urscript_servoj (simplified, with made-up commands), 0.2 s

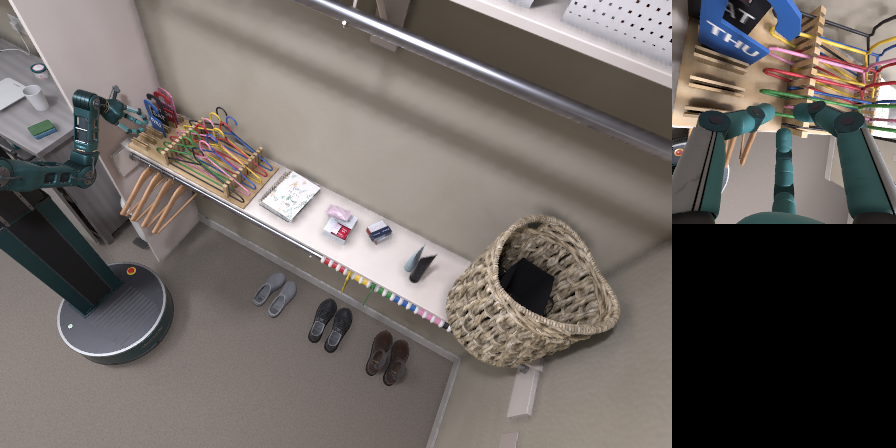R joints -105 35 113 9 -108 104, 3 526 1163, 38 56 -74, 92 -22 31, 23, tips 0 -20 152, 17 10 153, -17 10 152. Torso joints 777. Base. Camera 1165 -115 2320, -19 52 -83, 84 53 14
servoj([-1.8258, 0.6162, 1.9640, 0.1590, -1.8932, 1.8165])
rq_move(215)
set_thumb([0.000, -0.020, 0.152])
set_index([0.017, 0.010, 0.153])
set_middle([-0.017, 0.010, 0.152])
set_torso([0.777])
set_base([0.000, 0.000, 0.0000])

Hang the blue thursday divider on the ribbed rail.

servoj([-1.8129, 0.7733, 1.8022, 0.2072, -1.8940, 1.9781])
set_base([0.000, 0.000, -0.0005])
